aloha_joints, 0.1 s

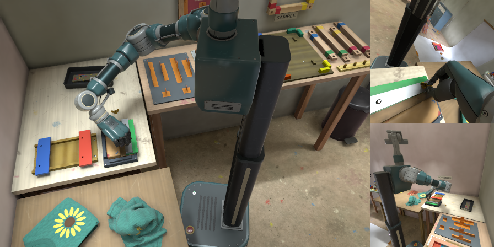R joints 62 19 -90 80 110 -82 -101, 385 49 74, -11 6 -99, -91 40 12, 0, tips 16 38 124, 18 51 124, 7 45 63, -10 43 56, -22 42 51. Torso joints 836. Base. Camera 60 687 1005, 9 -63 -77, -99 -12 -1
[1.089, 0.338, -1.567, 1.401, 1.918, -1.436, -1.762, 0.00, 0.016, 0.038, 0.124, 0.018, 0.051, 0.124, 0.007, 0.045, 0.063, -0.010, 0.043, 0.056, -0.022, 0.042, 0.051, 0.836, 0.000, 0.000, 0.000]

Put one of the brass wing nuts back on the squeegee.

[1.084, 0.335, -1.568, 1.394, 1.915, -1.434, -1.768, 0.00, 0.019, 0.056, 0.116, 0.020, 0.034, 0.116, 0.007, 0.045, 0.063, -0.011, 0.042, 0.056, -0.022, 0.042, 0.051, 0.836, 0.000, 0.000, 0.000]
